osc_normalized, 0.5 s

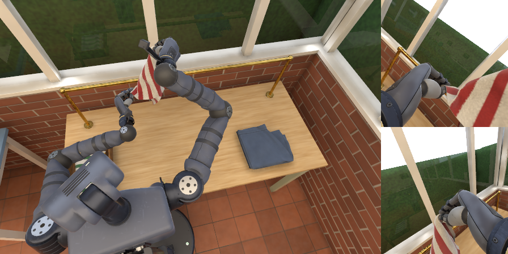R 565 -266 710, 78 29 -55, 50 -83 26, 0, tips 14 39 125, 21 50 125, 4 50 126, -13 47 122, -27 49 109. L 592 -123 468, 73 -67 -15, -69 -70 -20, 0, tips 14 -41 125, 21 -52 126, 4 -48 126, -13 -47 122, -27 -49 109. Base. Camera -104 -151 1273, 46 -19 -87, -32 -95 3

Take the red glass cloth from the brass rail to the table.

[-0.010, -0.044, -0.132, 0.044, -0.007, 0.028, 1.00, 0.000, 0.000, 0.000, 0.000, 0.000, 0.000, 0.000, 0.000, 0.000, 0.000, 0.000, 0.000, 0.000, 0.000, 0.000, -0.062, 0.187, 0.166, 0.156, 0.271, -0.222, 1.00, 0.000, 0.000, 0.000, 0.000, 0.000, 0.000, 0.000, 0.000, 0.000, 0.000, 0.000, 0.000, 0.000, 0.000, 0.000, 0.000, 0.000, 0.000]
